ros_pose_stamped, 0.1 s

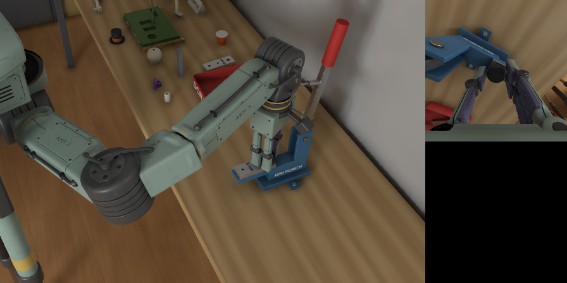R 599 -337 81, 0 0 -100, -97 -24 0, 34. Base. Camera -2 -875 927, 45 54 -71, 78 -63 1
pose: {position: {x: 0.5994, y: -0.3372, z: 0.0805}, orientation: {x: -0.787, y: 0.617, z: 0.000, w: 0.000}}
gripper: {position: 0.0338}
base: {forward: 0.0000, left: 0.0000, turn_left: 0.000}

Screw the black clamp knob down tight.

pose: {position: {x: 0.5994, y: -0.3371, z: 0.0806}, orientation: {x: -0.739, y: 0.674, z: 0.000, w: 0.000}}
gripper: {position: 0.0220}
